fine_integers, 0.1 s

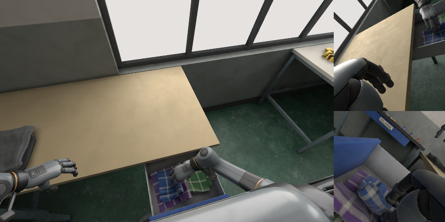R 308 -118 666, -3 27 -96, -11 96 27, 2, tips 17 39 122, 24 58 124, 6 58 124, -13 57 121. L 371 326 887, 0 1 -100, -57 82 1, 57, tips 17 -10 124, 27 -84 125, 6 -84 124, -16 -84 121. Base. Head -14 52. Camera 145 -18 1502, 59 -15 -80, -24 -97 0
30770,-11768,66608,1713,-30967,-4221,194,1718,3947,12244,2445,5756,12443,560,5825,12432,-1350,5735,12100,37110,32634,88697,-9353,29976,122,5711,1671,-997,12358,2690,-8351,12464,560,-8365,12447,-1586,-8352,12144,0,0,0,-2460,9068

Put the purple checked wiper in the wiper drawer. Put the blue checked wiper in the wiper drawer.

30796,-11803,66730,1723,-31083,-3500,1677,1618,3047,12344,2445,6156,12443,560,6125,12432,-1350,6035,12100,37107,32654,88698,-9355,29974,120,5693,1684,-1004,12355,2659,-8328,12463,560,-8296,12451,-1544,-8289,12145,1,0,0,-2448,9064
